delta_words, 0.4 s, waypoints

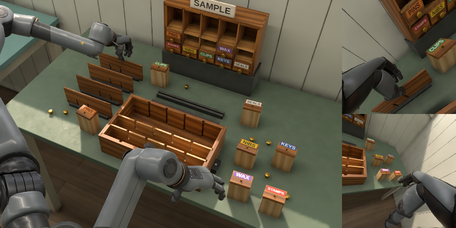R 64 902 550, 0 100 -1, 94 1 34, 96, tips 17 -13 122, 29 106 123, 6 107 125, -18 107 121. L -200 1051 1317, 3 100 6, -48 6 -87, 20, tips 16 -29 123, 25 -65 125, 6 -65 125, -13 -40 66. Base. Camera 1164, 0 73 68, 100 0 0

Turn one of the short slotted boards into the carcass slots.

R right 0t500500500i500500500 L down 11 near 1 ccw 1 close 5t500497500i499504500m500504500r500500500 B500500500
